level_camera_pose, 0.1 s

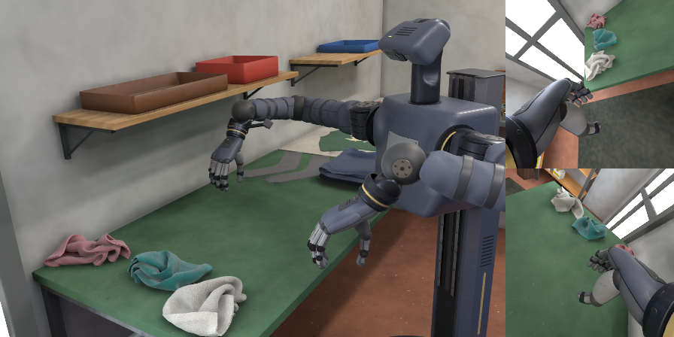R -89 500 1355, 2 100 0, -57 1 -82, 56, tips 15 11 124, 21 83 125, 4 82 125, -13 83 121, -28 85 109. L 144 458 804, 1 100 0, 97 -1 -25, 52, tips 15 -13 124, 21 -80 125, 4 -80 125, -13 -81 122, -27 -83 109. Base. Camera 647, -2 32 95, 100 5 0
R478625589502600500443501418056t500500500i500500500m500500500r500500500l500500500 L536615451501600500597499475052t500500500i500500500m500500500r500500500l500500500 B500500500

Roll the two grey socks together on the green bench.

R481623590500600500443500418057m500499500 L540614452500600500597500475052m500501500 B499500492
